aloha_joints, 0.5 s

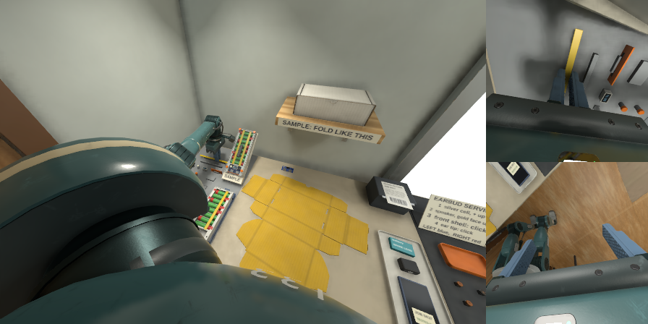R joints 30 107 -6 123 -63 102 -150, 284 -394 366, 0 0 -100, 0 -100 0, 110. L joints 38 48 -5 39 -141 87 -98, 438 633 24, 0 0 -100, -91 -42 0, 9. Torso joints 443. Base. Head 47 41. Camera 87 62 577, 51 55 -66, 73 -68 0
[0.666, 0.837, -0.079, 0.677, -2.460, 1.512, -1.715, 0.08, 0.524, 1.868, -0.105, 2.144, -1.108, 1.780, -2.614, 1.00, 0.443, 0.000, 0.000, 0.000, 0.819, 0.720]

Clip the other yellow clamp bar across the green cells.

[0.242, 0.915, 0.173, 1.230, -2.337, 1.713, -1.154, 0.00, 0.526, 1.867, -0.108, 2.145, -1.110, 1.779, -2.613, 1.00, 0.444, 0.000, 0.000, 0.000, 0.818, 0.720]
